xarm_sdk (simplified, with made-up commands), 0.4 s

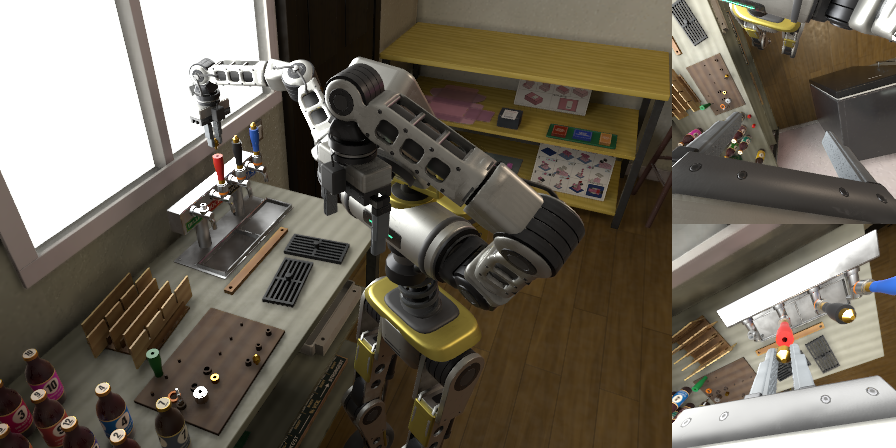R 157 -723 382, 0 1 -100, -95 -32 -1, 18. L 280 136 643, 0 0 -100, 0 100 0, 110. Base. Camera 665 661 1124, -45 -67 -59, -82 57 -1
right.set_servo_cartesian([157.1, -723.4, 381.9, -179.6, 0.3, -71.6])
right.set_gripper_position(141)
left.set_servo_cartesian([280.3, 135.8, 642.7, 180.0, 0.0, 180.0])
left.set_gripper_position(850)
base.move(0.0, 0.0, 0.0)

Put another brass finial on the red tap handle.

right.set_servo_cartesian([156.5, -724.7, 370.9, -179.7, 0.1, -71.6])
right.set_gripper_position(0)
left.set_servo_cartesian([280.1, 135.9, 642.8, 180.0, 0.0, 180.0])
